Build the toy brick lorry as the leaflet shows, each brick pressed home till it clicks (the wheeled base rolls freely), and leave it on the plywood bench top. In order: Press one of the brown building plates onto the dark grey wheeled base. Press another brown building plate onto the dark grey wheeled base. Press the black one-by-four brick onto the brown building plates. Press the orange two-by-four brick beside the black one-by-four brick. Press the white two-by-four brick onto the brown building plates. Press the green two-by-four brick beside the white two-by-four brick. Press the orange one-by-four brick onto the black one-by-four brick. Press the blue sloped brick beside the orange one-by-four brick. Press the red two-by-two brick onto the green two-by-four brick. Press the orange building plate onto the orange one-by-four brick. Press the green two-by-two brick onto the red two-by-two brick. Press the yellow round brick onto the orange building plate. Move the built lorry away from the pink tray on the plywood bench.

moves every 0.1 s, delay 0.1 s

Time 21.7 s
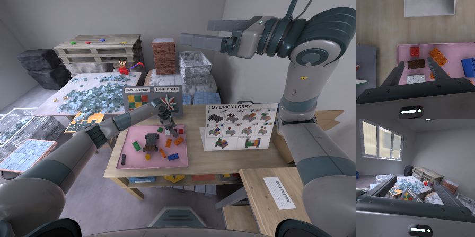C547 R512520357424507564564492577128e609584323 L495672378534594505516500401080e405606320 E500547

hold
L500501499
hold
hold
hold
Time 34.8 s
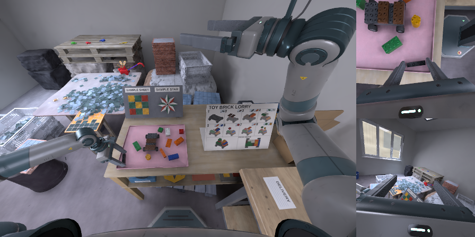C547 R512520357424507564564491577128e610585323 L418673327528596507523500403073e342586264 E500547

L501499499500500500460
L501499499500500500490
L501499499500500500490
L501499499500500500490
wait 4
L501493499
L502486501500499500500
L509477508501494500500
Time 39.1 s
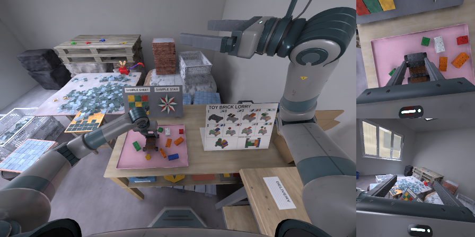C547 R512520357424507564564491577128e609584323 L454661363500596529600500502062e382613301 E500547

L499504498
L500502498
hold
L500501499
L501502499
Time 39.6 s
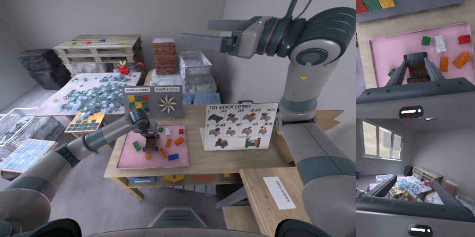C547 R512520357424507564564491577128e609584323 L454663363500596529600500502062e382614300 E500547

hold
L502500499
L502500499
hold
L501501499
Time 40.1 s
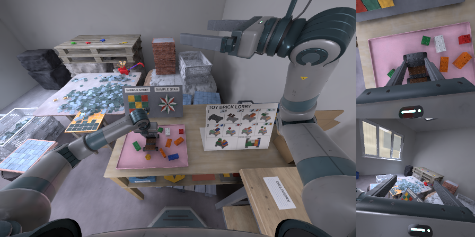C547 R512520357424507564564491577128e609584323 L454664363499596529600500502062e383614301 E500547

hold
hold
hold
hold
L500505499
L500508499
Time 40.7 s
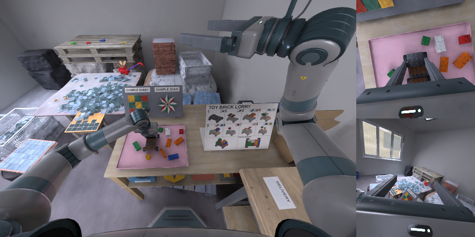C547 R512520357424507564564491577128e609585323 L454664363499596529600500502062e383615301 E500547

L499511498
L499512498499501500500
L499511498
L500510498
L500506497
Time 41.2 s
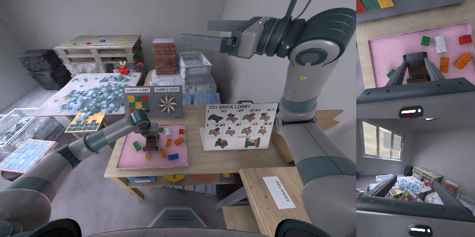C547 R512520357424507564564491577128e609585324 L454665364499595530600500502062e382615301 E500547

L500502497
L500501498
L499500498500500500500
hold
hold
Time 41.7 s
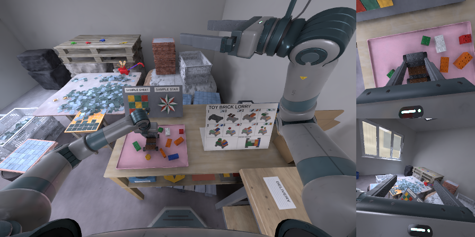C547 R512520357424507564564492577128e609585323 L454665363499596529600500502062e383615300 E500547

hold
hold
hold
L500500499500500500510
hold
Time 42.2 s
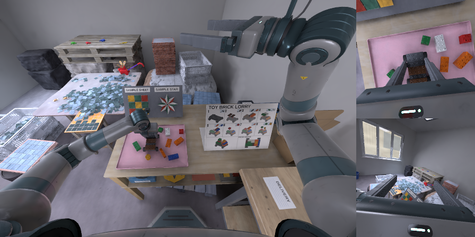C547 R512520357424507564564491577128e609584323 L454665363499596529600500502062e382615300 E500547

L500500500
hold
L500498499
L500493499
L500487499
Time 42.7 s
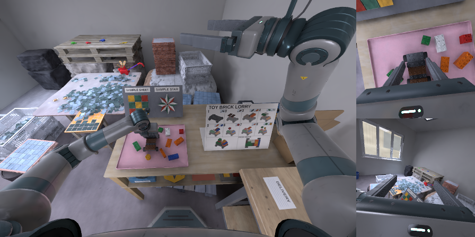C547 R512520357424507564564491577128e609584323 L454665363499596529600500502072e383615300 E500547

L502481499500501500500
L505478499500502500500
L510480499499506501500
L515484498497511502507
L519489497495519504500
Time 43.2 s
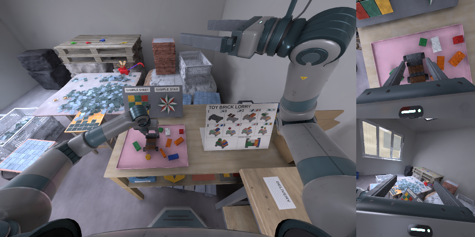C547 R512520357424507564564491577128e609584323 L456657363500596529600501497072e383612303 E500547

L521491497494525504500
L523494497494533505500
L523496496493538504500
L524498496493541503500
L523499496493542503500
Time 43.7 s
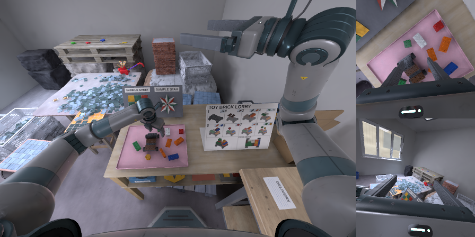C547 R512520357424507564564491577128e609584323 L466654362504598518588505452079e388606311 E500547

L523499496493543501500
L523500495494544500500
L523500495494544498500
L523500495495544497500
L523501496496544496500
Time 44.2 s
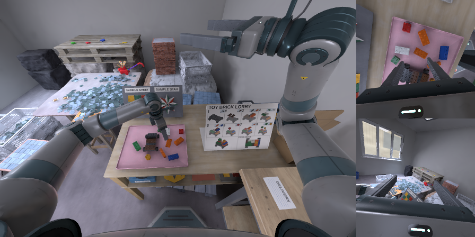C547 R512520357424507564564491577128e609584323 L477655360511599502537498407079e394600319 E500547

L523501496496544495500
L523502496497544493500
L523502496497543492500
L522503496498542490500
L522503496498540490500
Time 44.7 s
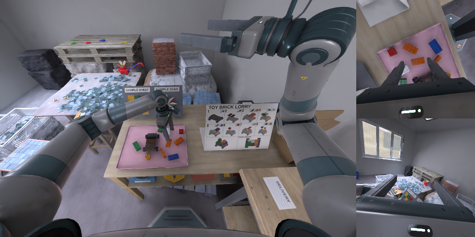C547 R512520357424507564564491577128e609584323 L487656359517598487469493405079e402597324 E500547

L521504496499535490500
L521506497500529491500
L519509497500522493500
L517512497500516495500
L513515498500509497500
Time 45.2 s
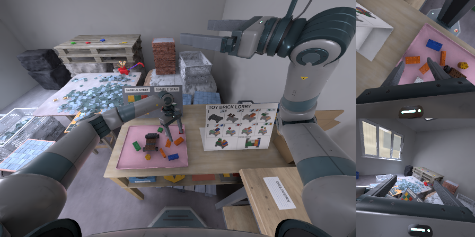C547 R512520357424507564564491577128e609584323 L497659358521595476428498431079e411597327 E500547

L508518498
L503515499
L500510499
L499505499
hold
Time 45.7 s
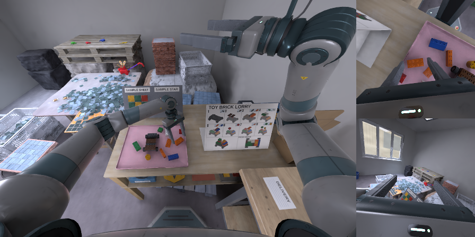C547 R512520357424507564564491577128e609584323 L500666357521594475424500435079e415600327 E500547

L500501499
hold
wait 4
L499498499
L498499499
hold
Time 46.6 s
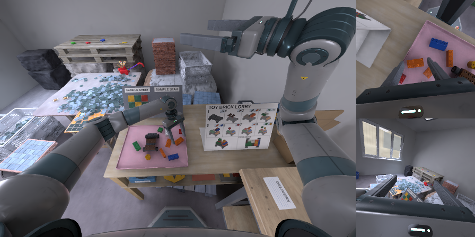C547 R512520357424507564564492577128e609584323 L500666357521594475424500435079e415601327 E500547

L499499499
hold
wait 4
L501503500
L502507502
L502512501
